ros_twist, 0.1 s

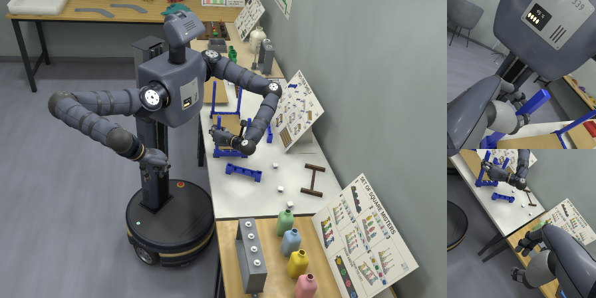R 327 -470 338, 1 0 -100, 42 91 0, 27, tips 15 26 124, 24 68 126, 6 68 125, -10 40 66, -21 39 60. L 240 74 183, -60 75 -27, 78 63 0, 10, tips 14 -36 124, 23 -61 125, 6 -61 125, -10 -43 56, -22 -42 51. Base. Camera 971 -1147 1222, -38 67 -63, 83 55 8

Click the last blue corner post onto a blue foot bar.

right_twist: {linear: {x: 0.000, y: 0.000, z: 0.000}, angular: {x: 0.00, y: 0.00, z: 0.00}}
right_gripper: {position: 0.027}
right_thumb: {thumb_x: 0.000, thumb_y: 0.000, thumb_z: 0.000}
right_index: {index_x: 0.000, index_y: 0.000, index_z: 0.000}
right_middle: {middle_x: 0.000, middle_y: 0.000, middle_z: 0.000}
right_ring: {ring_x: 0.000, ring_y: 0.000, ring_z: 0.000}
right_little: {little_x: 0.000, little_y: 0.000, little_z: 0.000}
left_twist: {linear: {x: 0.001, y: -0.001, z: -0.054}, angular: {x: 0.00, y: 0.00, z: 0.00}}
left_gripper: {position: 0.000}
left_thumb: {thumb_x: 0.012, thumb_y: -0.037, thumb_z: -0.028}
left_index: {index_x: -0.003, index_y: 0.022, index_z: -0.010}
left_middle: {middle_x: 0.001, middle_y: 0.032, middle_z: -0.018}
left_ring: {ring_x: 0.000, ring_y: 0.000, ring_z: 0.000}
left_little: {little_x: 0.000, little_y: 0.000, little_z: 0.000}
cmd_vel: {linear: {x: 0.000, y: 0.000}, angular: {z: 0.00}}
